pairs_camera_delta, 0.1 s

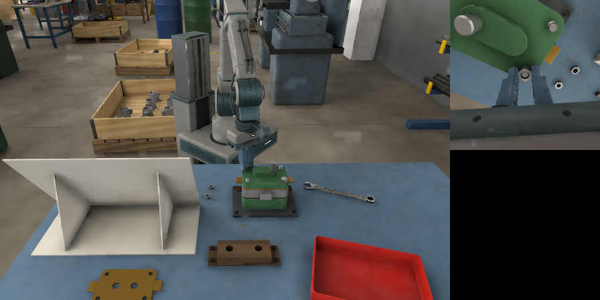R 64 42 941, 1 86 51, -84 29 -46, 16. Base. Camera 635, -1 -86 -51

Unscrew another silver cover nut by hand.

position x=-1 y=-1 z=+0 rotation rx=-0.4 ry=-25.5 rz=-15.1 grip=-16 | base forward=+0 left=+0 turn_left=+0.0
